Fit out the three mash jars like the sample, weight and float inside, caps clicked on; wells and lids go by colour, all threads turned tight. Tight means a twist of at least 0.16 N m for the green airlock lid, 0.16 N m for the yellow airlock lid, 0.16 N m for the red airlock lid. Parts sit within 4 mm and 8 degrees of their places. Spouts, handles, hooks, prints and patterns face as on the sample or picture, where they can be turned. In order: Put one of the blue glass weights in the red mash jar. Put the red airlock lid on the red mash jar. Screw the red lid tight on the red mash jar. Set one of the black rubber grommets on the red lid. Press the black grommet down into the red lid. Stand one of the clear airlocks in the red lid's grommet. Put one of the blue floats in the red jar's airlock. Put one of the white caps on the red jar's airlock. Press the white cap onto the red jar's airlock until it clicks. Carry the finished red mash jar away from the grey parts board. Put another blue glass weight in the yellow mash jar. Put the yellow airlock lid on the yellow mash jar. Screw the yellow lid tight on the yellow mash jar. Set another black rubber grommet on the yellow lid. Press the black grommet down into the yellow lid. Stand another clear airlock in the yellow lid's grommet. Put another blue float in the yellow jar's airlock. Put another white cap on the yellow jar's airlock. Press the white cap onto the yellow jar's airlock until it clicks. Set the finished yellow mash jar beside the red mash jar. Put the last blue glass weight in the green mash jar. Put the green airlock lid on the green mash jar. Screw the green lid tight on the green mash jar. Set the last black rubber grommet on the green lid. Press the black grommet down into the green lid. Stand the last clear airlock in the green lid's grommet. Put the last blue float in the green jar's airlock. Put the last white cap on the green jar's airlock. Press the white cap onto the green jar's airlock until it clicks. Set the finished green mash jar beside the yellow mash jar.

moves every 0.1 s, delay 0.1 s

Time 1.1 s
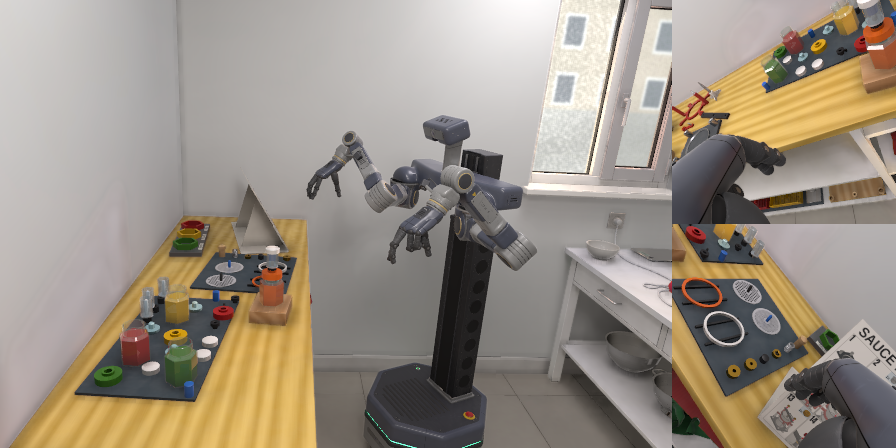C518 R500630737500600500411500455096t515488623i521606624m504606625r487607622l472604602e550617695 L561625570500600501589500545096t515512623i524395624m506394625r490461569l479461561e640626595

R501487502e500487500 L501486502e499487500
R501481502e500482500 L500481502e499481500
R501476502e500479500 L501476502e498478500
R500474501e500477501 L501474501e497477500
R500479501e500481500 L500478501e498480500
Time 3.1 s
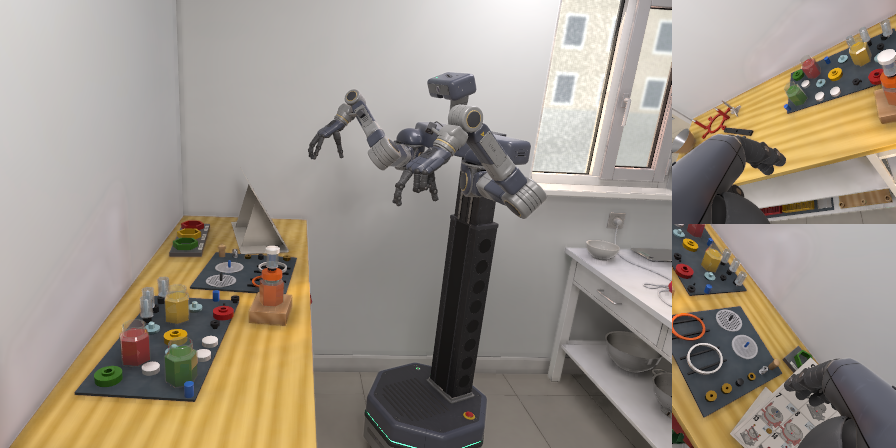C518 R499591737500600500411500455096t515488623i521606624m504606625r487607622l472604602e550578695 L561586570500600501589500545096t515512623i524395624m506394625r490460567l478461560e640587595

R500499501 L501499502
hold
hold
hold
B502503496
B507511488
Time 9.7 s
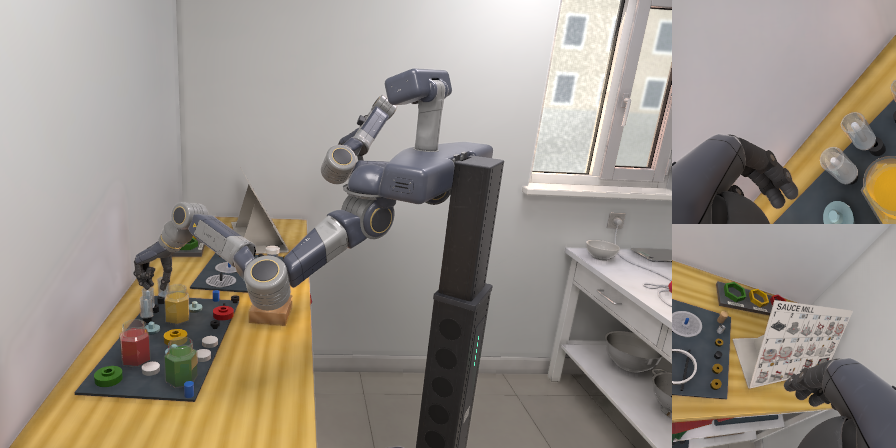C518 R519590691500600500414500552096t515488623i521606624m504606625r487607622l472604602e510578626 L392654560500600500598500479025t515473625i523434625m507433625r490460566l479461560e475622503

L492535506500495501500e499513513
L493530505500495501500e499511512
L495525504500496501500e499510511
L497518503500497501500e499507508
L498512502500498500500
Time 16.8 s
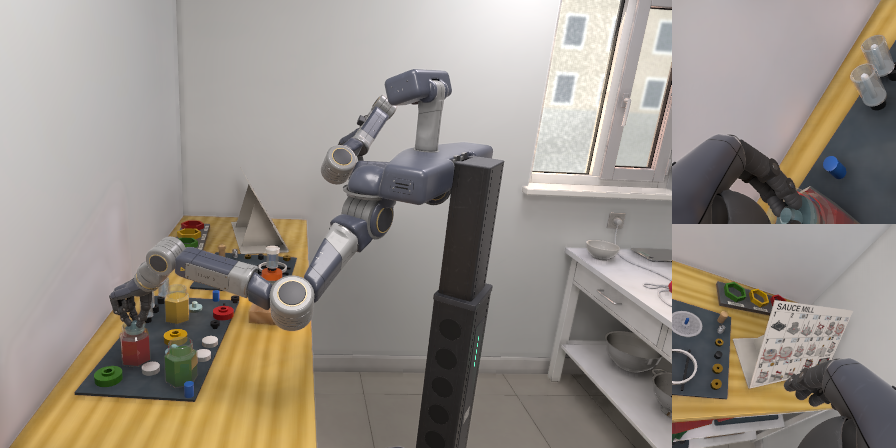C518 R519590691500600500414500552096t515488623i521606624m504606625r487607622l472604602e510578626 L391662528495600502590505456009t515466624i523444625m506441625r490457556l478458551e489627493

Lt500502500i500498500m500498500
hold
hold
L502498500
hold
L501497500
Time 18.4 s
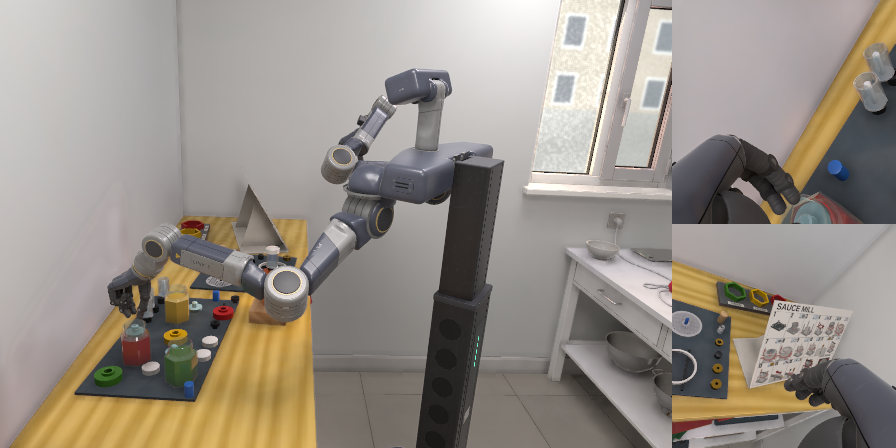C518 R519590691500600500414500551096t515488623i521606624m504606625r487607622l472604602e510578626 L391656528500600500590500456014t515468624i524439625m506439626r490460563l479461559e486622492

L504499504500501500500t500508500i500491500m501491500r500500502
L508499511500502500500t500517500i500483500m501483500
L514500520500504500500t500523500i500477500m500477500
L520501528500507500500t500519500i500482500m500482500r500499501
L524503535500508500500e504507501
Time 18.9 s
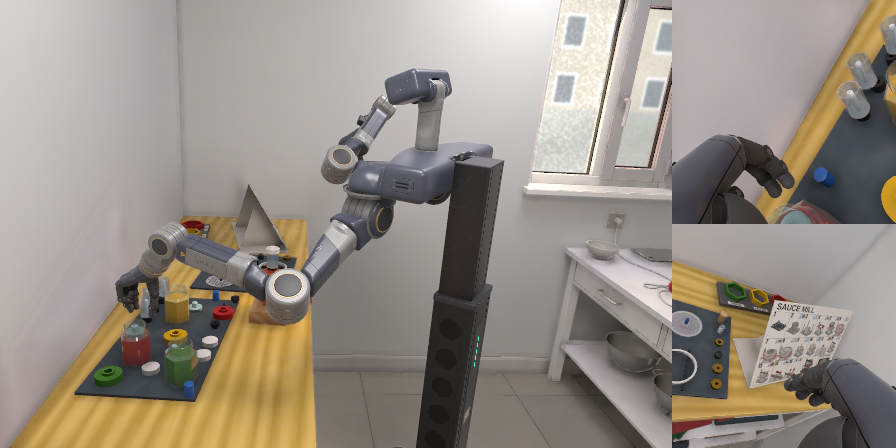C518 R519590691500600500414500552096t515488623i521606624m504606625r487607622l472604602e510578626 L395657534500600500588500452054t515487625i524418626m506418626r491460566l479461560e487623492

L526504538500509500500i500496500
L527505540500509500500
L528506541500509500500
L528507540500510500500e499508506
L527508539500510500500e498506506
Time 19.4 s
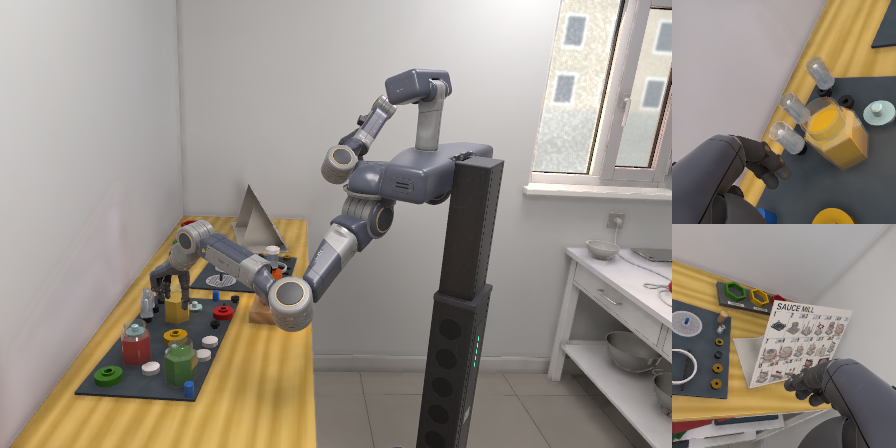C518 R519590691500600500414500552096t515488623i521606624m504606625r487607622l472604602e510578626 L408660555500600499579500438068t515495624i524412626m506412626r491460566l479461560e489628494

L527510539501509499500e497508508
L527512539501509499500e497509510
L526514539500509500500
L525516538500509500500
L524518535500509500500
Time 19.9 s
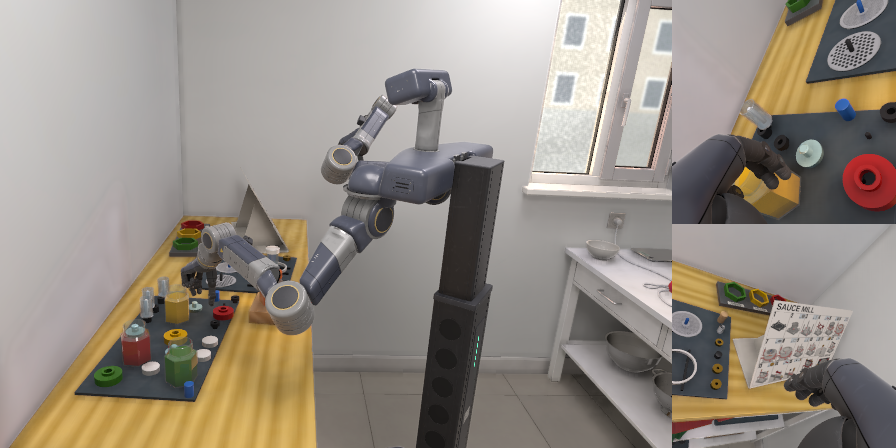C518 R519590691500600500414500552096t515488623i521606624m504606625r487607622l472604602e510578626 L422667576500600500567500425068t515495624i524412626m506412626r491460566l479461560e488633499

L522518531500509500500
L518516526500507500500e497507510
L513511519500505500500e497504507
L508506511e498502504
hold
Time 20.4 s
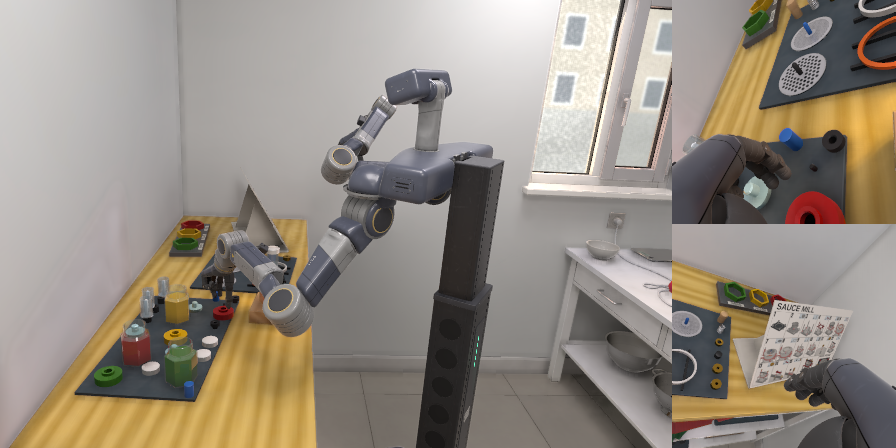C518 R519590691500600500414500551096t515488623i521606624m504606625r487607622l472604602e510578626 L431675590500600500556499417068t515495624i524412626m506412626r491460566l479461560e486638505

hold
hold
hold
L502505499
L502511498
L501514499
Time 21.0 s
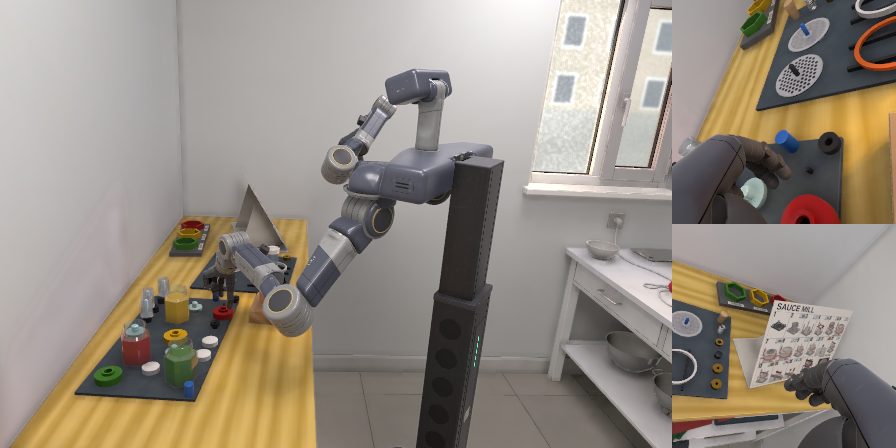C518 R519590691500600500414500552096t515488623i521606624m504606625r487607622l472604602e510578626 L431676591500600500556499417068t515495624i524412626m506412626r491460566l479461560e487638505

L501514499
L501514499
L501512500
hold
L502502500
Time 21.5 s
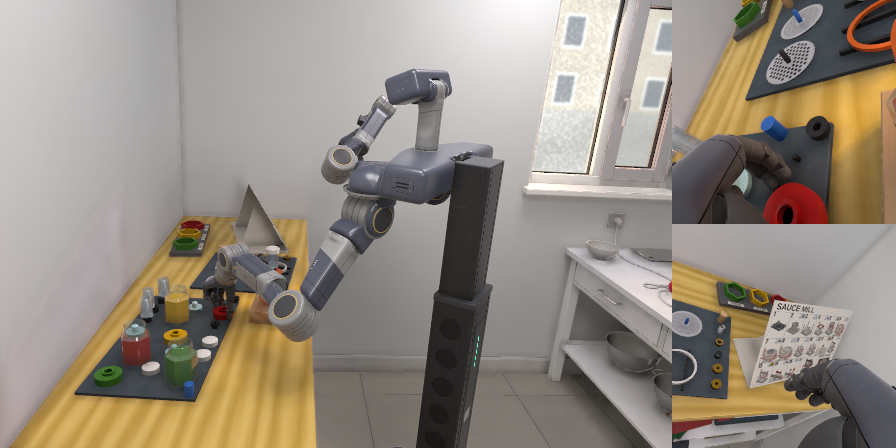C518 R519590691500600500414500552096t515488623i521606624m504606625r487607622l472604602e510578626 L431684590500600500557499417068t515495624i524412626m506412626r491460566l479461560e490641506

hold
hold
Lt500495500i500504500m500504500
Lt500494500m500505500
Li500504500m500505500
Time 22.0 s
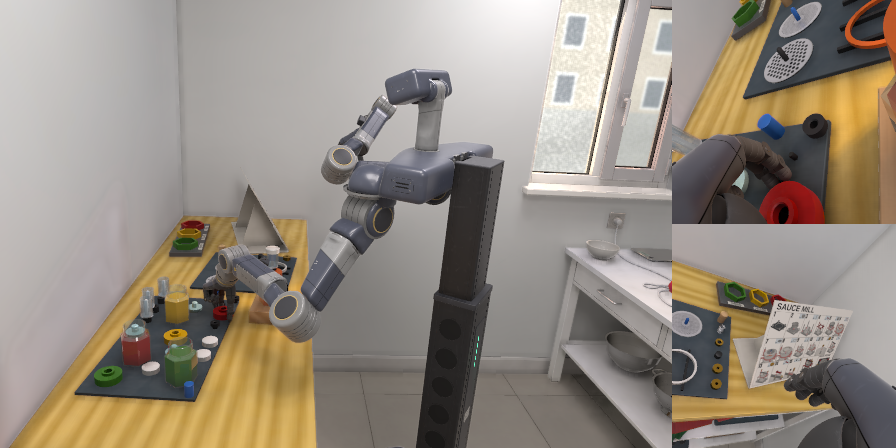C518 R519590691500600500414500552096t515488623i521606624m504606625r487607622l472604602e510578626 L431685590500600500557499418063t515492624i524414626m506414626r491460566l479461560e490642506

Lt500495500i500505500m500505500
Lm500505500
Lt500501500i500505500m500500499
Li500505500
Lt500499500i500500499m500501500
Lt500486499i500503499m500507499r499500498l500500499
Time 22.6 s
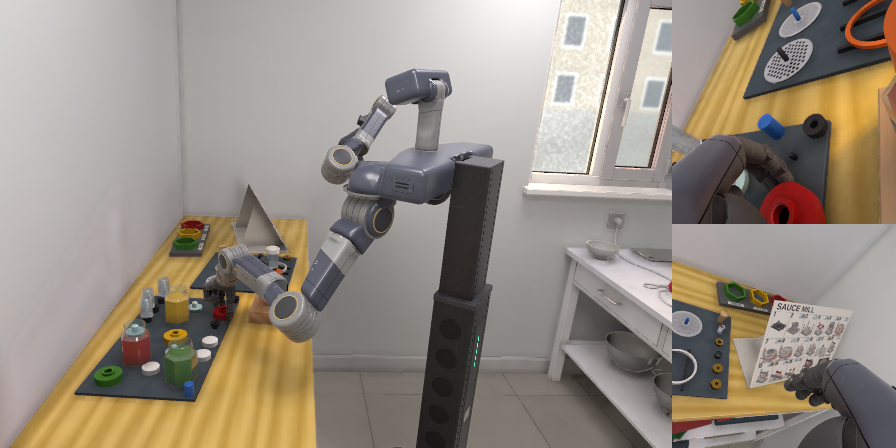C518 R519590691500600500414500552096t515488623i521606624m504606625r487607622l472604602e510578626 L431685590500600500557499418057t515491624i524421626m506418625r491460566l479461560e490642506

Lt501475497i499509499m500512498r500500497l500500497
L501497500t502470494i499514498m499515496r500500497l501500497
L500490498500498501500r500500497l501499497
L498480496500495501500t502471494i499515498m500517496r500500497
L494472491500489500500r500500497l500500498e495492495
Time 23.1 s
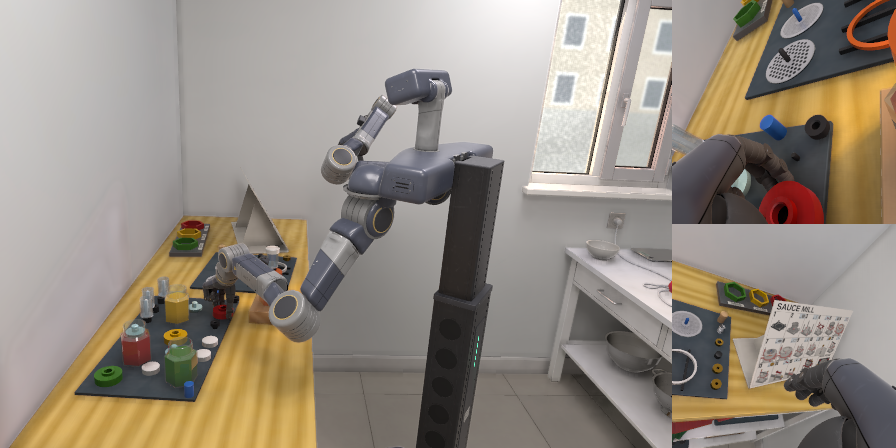C518 R519590691500600500414500552096t515488623i521606624m504606625r487607622l472604602e510578626 L431683590500600500557500418052t516487624i524421625m506419625r490460563l479461556e490641506

L491467486500484500500r500500497l500500498e494490495
L490467483500482500500e495491495
L488470481500482500500t502470494r500499497l500499498e495493496
L485475477500482500500e496493496
L484480475500482500500e497493495
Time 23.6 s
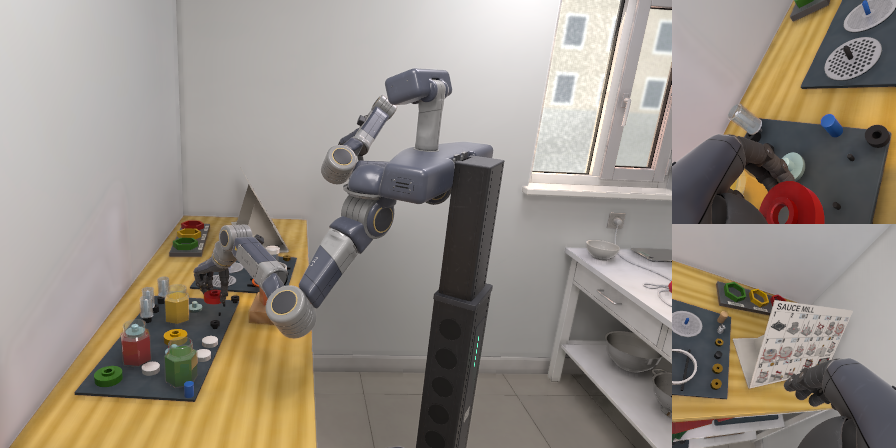C518 R519590691500600500414500551096t515488623i521606624m504606625r487607622l472604602e510578626 L426667582500600500578500437052t516487625i524421625m507420625r490460559l479460553e488637503

L482485472500482500500r499499499l500499499e498494495
L481489470500482500500e499495496
L480491468499482501500e499495496
L479493467499482501500r500499499l500500499e499495497
L478495467500482500500e498495498
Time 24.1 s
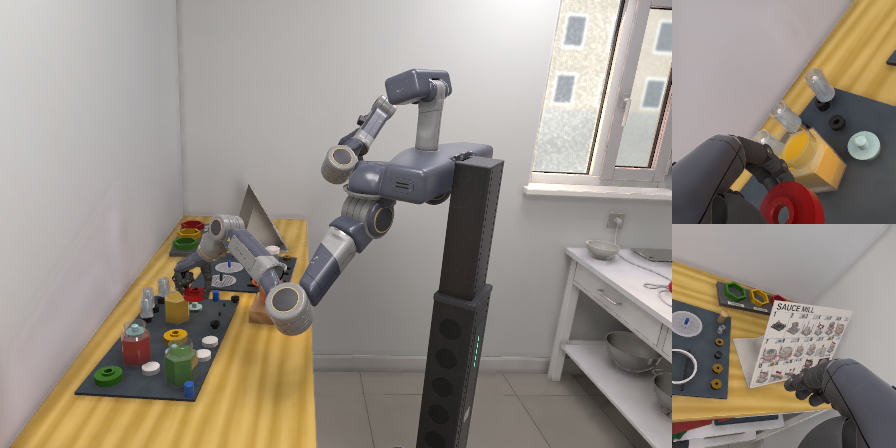C518 R519590691500600500414500552096t515488623i521606624m504606625r487607622l472604602e510578626 L415660566500600500594500467052t516487625i524421625m507420625r490458557l478458552e488634500

L478494466500482500500e496494498
L478494466499482500500e495494498
L478494466499481501500e494493500
L478495467500482501500e494493500
L479496467500482500500e492493501
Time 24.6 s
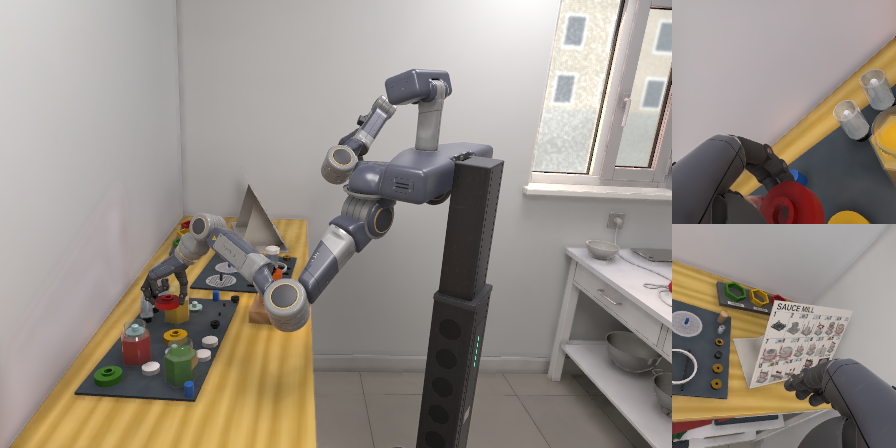C518 R519590691500600500414500552096t515488623i521606624m504606625r487607622l472604602e510578626 L403657547500600500600500501052t516487625i524421625m507420625r490458556l478459551e486631499

L479498467500482500500e491493502
L480499469499483501500e491493503
L484501475499486501500e493495504
L489502482500488501500e494496504
L495501491500485501500
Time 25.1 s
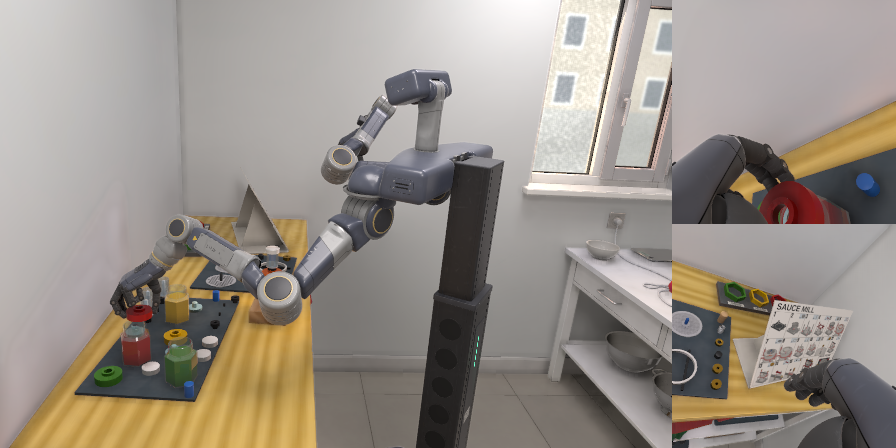C518 R519590691500600500414500552096t515488623i521606624m504606625r487607622l472604602e510578626 L391657530500600500595500532052t516487625i524421625m507420625r490458556l478459551e482628500

L500500498500479500500
L502499501500467500500
L501499501499456500500e472491530
L501498501499451500500
L501498501499452500500
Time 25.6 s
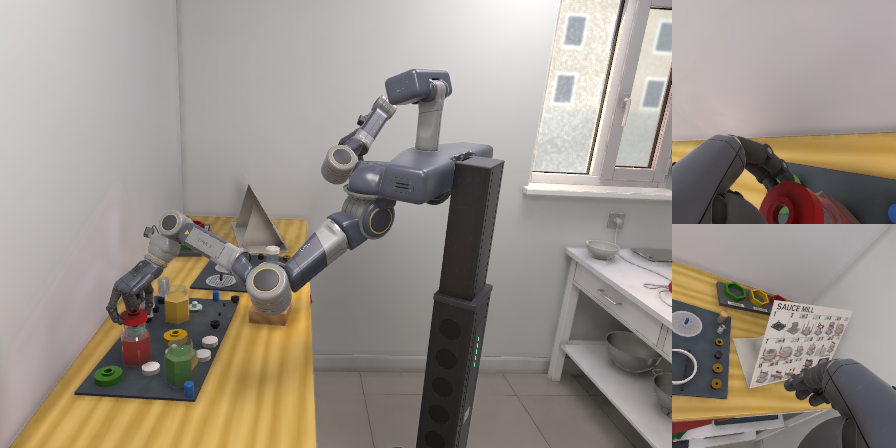C518 R519590691500600500414500552096t515488623i521606624m504606625r487607622l472604602e510578626 L390658528500600500566500575052t516487625i524421625m507420625r490458556l478459551e474626508

L502498501500461500500
L503498501500473500500e485486524
L502498500500486501500
hold
L502500500
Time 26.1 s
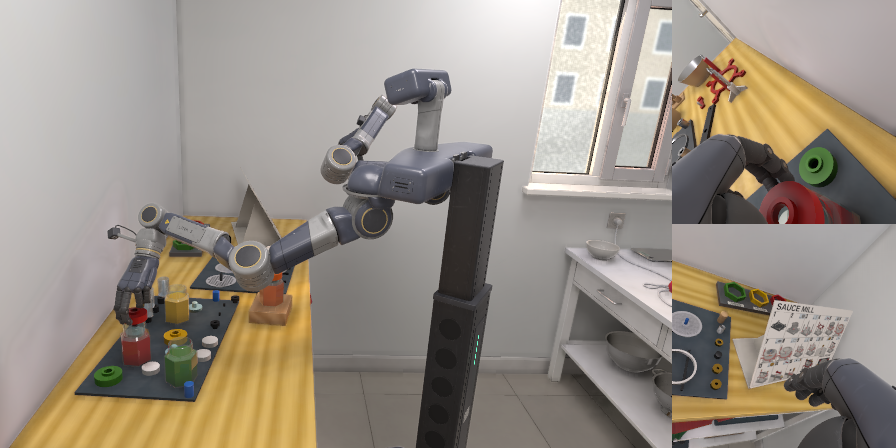C518 R519590691500600500414500552096t515488623i521606624m504606625r487607622l472604602e510577626 L390657528500600500511500599052t516487625i524421625m507420625r490458556l478459551e463619523

hold
hold
hold
L502502499501500499500
L502506497
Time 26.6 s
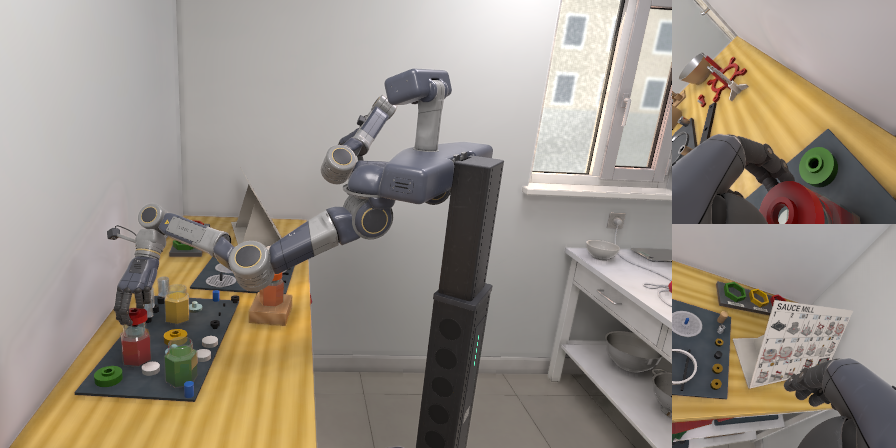C518 R519590691500600500414500552096t515488623i521606624m504606625r487607622l472604602e510578626 L390658528500600500510500599052t516487625i524421625m507420625r490458556l478459551e463620523

L501508498501500499500
L501508499t503470493i498514498r500499500
L501507501
L502507500500502500500
L502504501500509500500
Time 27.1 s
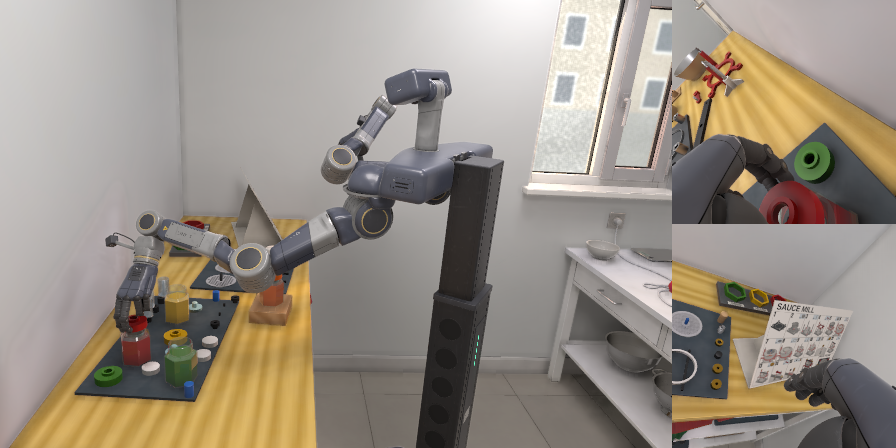C518 R519590691500600500414500552096t515488623i521606624m504606625r487607622l472604602e510578626 L390662527501600501511498599052t516487624i524421625m507420625r490457556l478459551e464621523

L502501500500518501500
L501501500500532500500
L501501500501543500500e524513466
L502501500501547500500
L502502500500548500500e528510467
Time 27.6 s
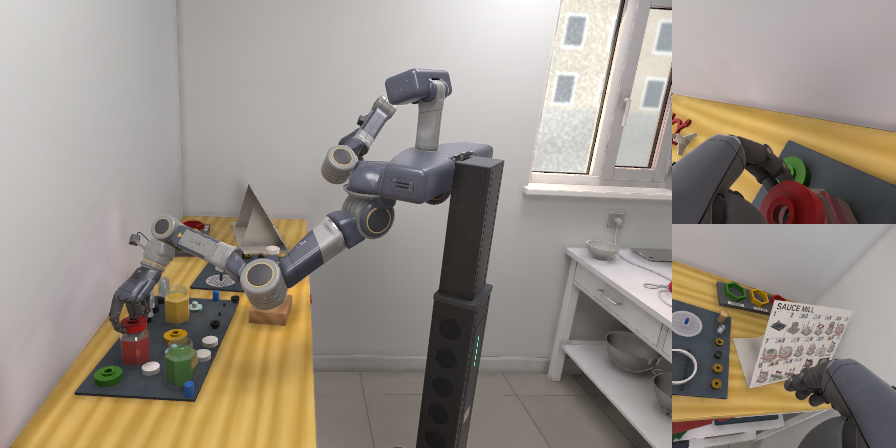C518 R519590691500600500414500551096t515488623i521606624m504606625r487607622l472604602e510578626 L390663527501600501559498580052t518487624i524421625m507420625r490457556l478459551e472626513

L502502500500548500500t500470494i498515498
L502502500501548500500
L502502500501549500500e520500480
L502502500501548500500
L502502499501547500500t499470494m500515497
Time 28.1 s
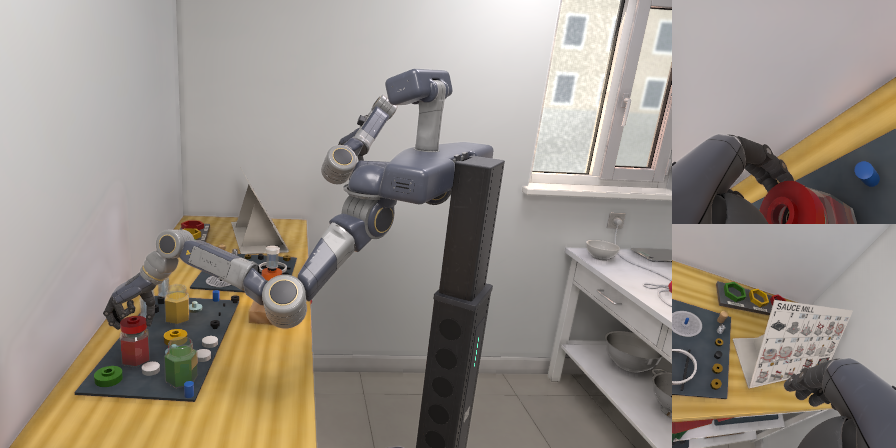C518 R519590691500600500414500552096t515488623i521606624m504606625r487607622l472604602e510578626 L390663527502600500600498504052t518487624i523421625m506420625r490457556l478459551e485629498

L502502499501547500500
L501502499500547500500
L501502500500547500500
L501502500501546500500
L501502500501544500500
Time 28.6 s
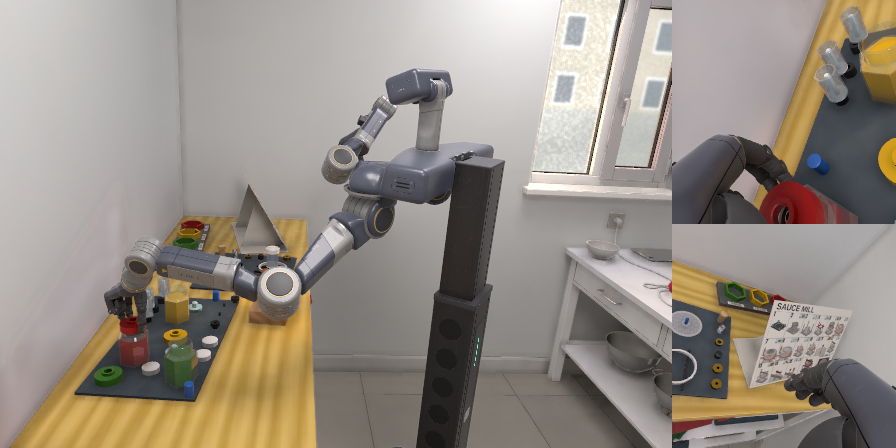C518 R519590691500600500414500552096t515488623i521606624m504606625r487607622l472604602e510578626 L390663527502600500568499427052t517488624i523422625m506420625r490457556l478459551e481624498

L502502500501538500500t499470494i499514498
L502502501500529500500
L502501501500518500500
L502501501500508500500
hold
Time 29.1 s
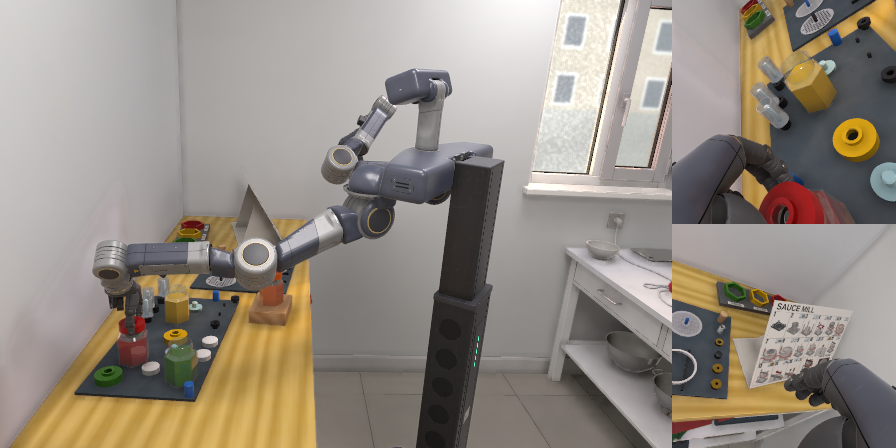C518 R519590691500600500414500551096t515488623i521606624m504606625r487607622l472604602e510578626 L390663527501600500523500403052t515488624i524422625m506420625r490457556l478459551e467613509

hold
Lt500475495i499511498m500512497
L502500500t500491499i500504499m500505499
L502499500t500501500i500499500m500499500
L502499500500499500500t501502500i500498500m500498500
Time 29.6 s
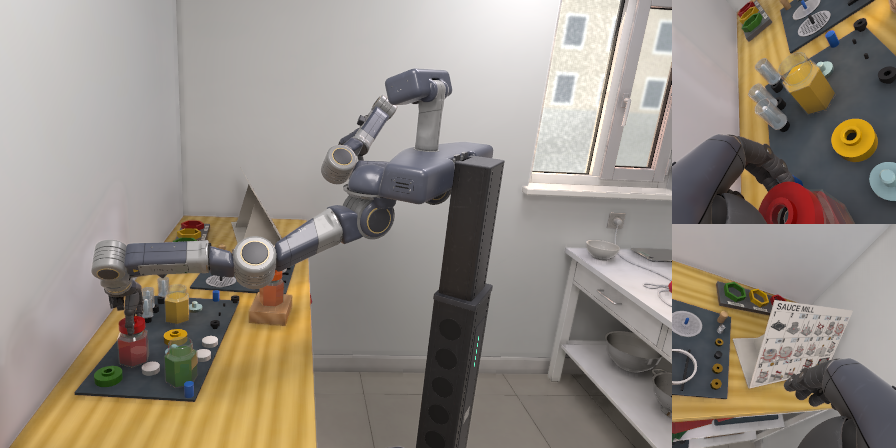C518 R519590691500600500414500552096t515488623i521606624m504606625r487607622l472604602e510578626 L390663527501600500522500402054t515489624i524421625m507419625r490457556l478459551e467612509

L502499500500491500500t500503500i500497500m500497500
L502499500500481500500t500503500i500496500m500496500e518515480
L502499500500470500500t500506500i500493500m500493500r500500503l500501501
L502499500500460500500t500504500m500496500r500502506l501502505
L502498501500455501500t500501500r500501503l501501504
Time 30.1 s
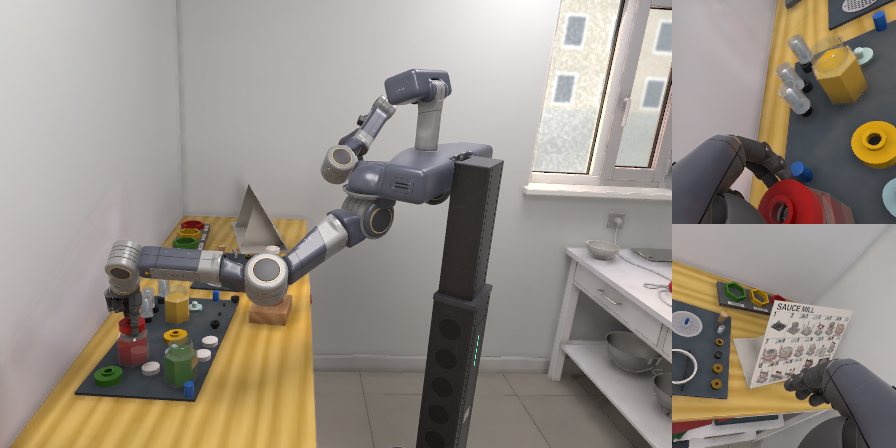C518 R519590691500600500414500552096t515488623i521606624m504606625r487607622l472604602e510578626 L390663527502600500554499416067t515495624i524414625m507412625r490457558l478459552e474618502

L502498502500455501500r500502505l500501503
L502498502500455500500r500501504l500500502e517509490
L501498502501454500500r500502503
L501498501501454501500r500500502l501500502
L501499500500453501500r500500502
